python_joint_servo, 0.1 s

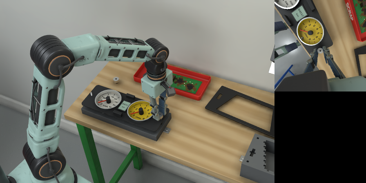R joints 23 13 4 108 -1 59 -102, 434 -149 61, -1 0 -100, 99 -12 -1, 22. Torso joints 256. Base. Camera -358 -755 1163, 53 47 -70, 59 -80 -9
arm.servo_j([0.407, 0.232, 0.063, 1.885, -0.019, 1.034, -1.789])
arm.gripper.move(0.022)
torso.move(0.256)
base.move(0.000, 0.000, 0.000)

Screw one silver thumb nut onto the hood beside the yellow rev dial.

arm.servo_j([0.348, 0.228, -0.001, 1.890, -0.004, 1.025, -1.311])
arm.gripper.move(0.012)
